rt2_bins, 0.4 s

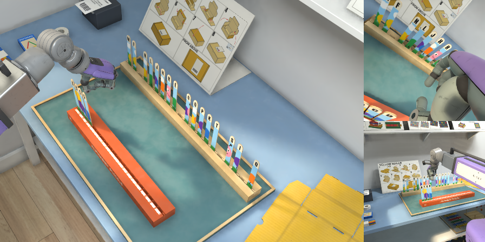R 623 284 181, -6 -4 -100, 99 15 -6, 5, tips 18 30 104, 18 65 105, 6 35 81, -9 30 75, -18 31 66. Base. Camera 464 -601 1101, 27 58 -77, 92 -38 4

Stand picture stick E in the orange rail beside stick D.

0 201 116 127 134 130 128 242 128 129 129 128 128 128 128 129 130 128 128 129 128 128 129 128 128 128
